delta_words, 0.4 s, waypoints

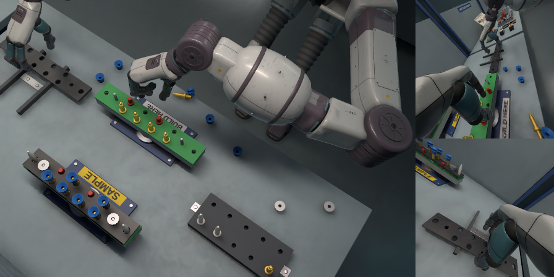R -472 979 761, 0 100 0, -59 0 -81, 71, tips 22 12 154, 30 104 155, 6 104 155. L -129 926 597, -4 100 -4, 100 4 -5, 19, tips 21 -30 153, 23 -86 155, 9 -55 93. Base. Camera 1058, 2 89 45, 100 -2 0

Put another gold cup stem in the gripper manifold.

R near 1 close 1t500500500i500500500m500500500 L right 82 down 49 away 65 tipaway 1 cw 28 tipright 3 open 2t500501500i500499500m500500500 B500500500
